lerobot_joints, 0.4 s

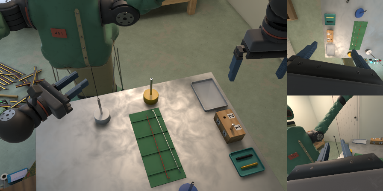R joints 89 34 -81 109 -3 60 -81, 560 106 1104, -71 71 0, 71 71 1, 36. L joints -13 125 26 93 124 -96 17, 665 564 1204, 0 0 -100, 0 -100 0, 110. Torso joints 485. Camera 1073 262 1657, -62 4 -78, 7 100 0
{"right_j1.pos": 89.3, "right_j2.pos": 33.7, "right_j3.pos": -80.7, "right_j4.pos": 109.2, "right_j5.pos": -3.2, "right_j6.pos": 59.9, "right_j7.pos": -80.6, "right_grip.pos": 33, "left_j1.pos": -12.7, "left_j2.pos": 124.8, "left_j3.pos": 25.6, "left_j4.pos": 93.3, "left_j5.pos": 124.4, "left_j6.pos": -96.3, "left_j7.pos": 17.3, "left_grip.pos": 100, "t1.pos": 484.8}

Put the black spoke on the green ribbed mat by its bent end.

{"right_j1.pos": 89.7, "right_j2.pos": 32.7, "right_j3.pos": -81.5, "right_j4.pos": 110.7, "right_j5.pos": -3.0, "right_j6.pos": 57.2, "right_j7.pos": -81.1, "right_grip.pos": 33, "left_j1.pos": -12.7, "left_j2.pos": 124.7, "left_j3.pos": 25.6, "left_j4.pos": 93.5, "left_j5.pos": 124.3, "left_j6.pos": -96.2, "left_j7.pos": 17.3, "left_grip.pos": 100, "t1.pos": 486.3}
